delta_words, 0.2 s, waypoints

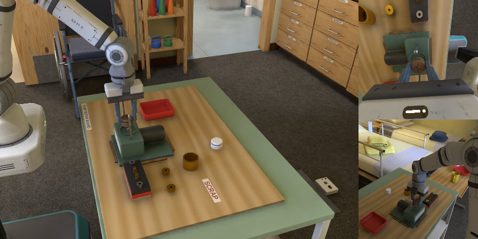R -169 610 961, 0 100 0, -95 0 -31, 38. Base. Camera 746, 0 54 84, 100 0 0

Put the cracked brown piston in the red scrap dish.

R right 4 up 79 away 11 tipaway 0 close 37 B500500500
